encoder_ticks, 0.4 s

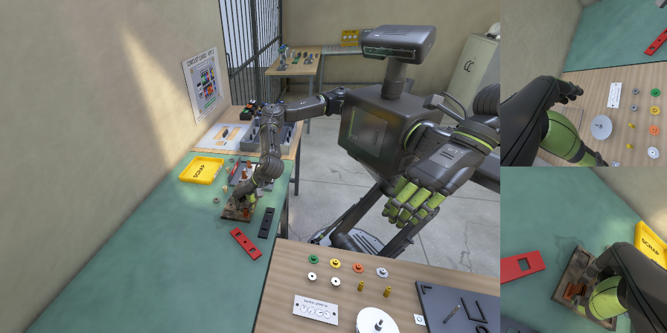R joints 90 6 -98 74 57 -92 107, 581 -23 899, 0 1 -100, 80 -60 -1, 5, tips 15 32 124, 16 60 126, 7 43 71, -10 40 63, -21 39 57. L joints 105 85 -53 120 96 -104 35, 337 372 1171, 0 0 -100, -100 0 0, 96, tips 15 12 123, 21 -106 124, 4 -106 125, -13 -107 122, -28 -104 102. Torso joints 385. Base. Camera 739 587 1537, -25 -78 -58, -93 36 -8
3067,2122,930,2890,2691,1004,3262,5,15,32,124,16,60,126,7,43,71,-10,40,63,-21,39,57,3242,3016,1441,3418,3139,870,2451,96,15,12,123,21,-106,124,4,-106,125,-13,-107,122,-28,-104,102,385,0,0,2048

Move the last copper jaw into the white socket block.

3123,2148,947,2935,2734,968,3253,0,16,43,121,17,48,122,7,43,67,-9,40,59,-20,40,54,3243,3013,1442,3417,3139,866,2452,96,15,12,123,21,-106,124,4,-106,125,-13,-107,122,-28,-104,102,384,0,0,2048
